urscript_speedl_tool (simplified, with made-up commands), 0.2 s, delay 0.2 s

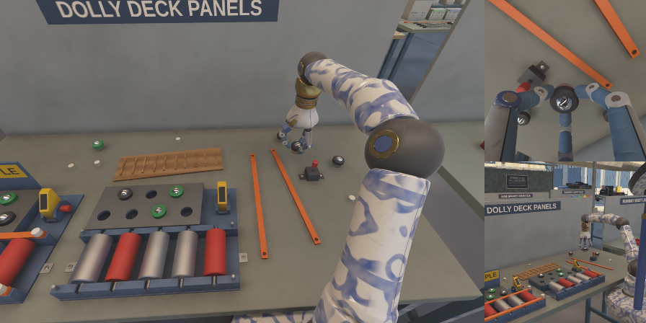R 179 466 570, 0 100 0, -32 1 95, 33, tips 0 -25 146, 20 11 146, -22 13 146. Base. Camera 1418, 0 69 73, 100 0 0

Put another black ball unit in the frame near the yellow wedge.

speedl(in_tool([0.272, -0.035, -0.079, 0.00, 0.01, -0.54]), a=5)
rq_move(221)
set_thumb([0.000, 0.000, 0.000])
set_index([0.000, 0.000, 0.000])
set_middle([0.000, 0.000, 0.000])
set_base([0.000, 0.000, 0.00])
